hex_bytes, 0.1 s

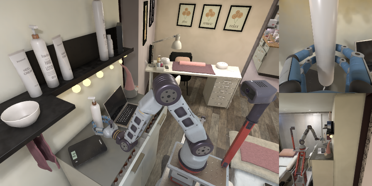R -253 671 651, -81 0 59, 59 0 81, 42, tips 18 -29 146, 18 29 146, -18 29 146, -18 -29 146. Base. Camera 1989, 1 57 82, 100 -1 0

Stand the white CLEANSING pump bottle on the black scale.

73F7AF88D800800800C8D800800800800800800800800800800800800800800800
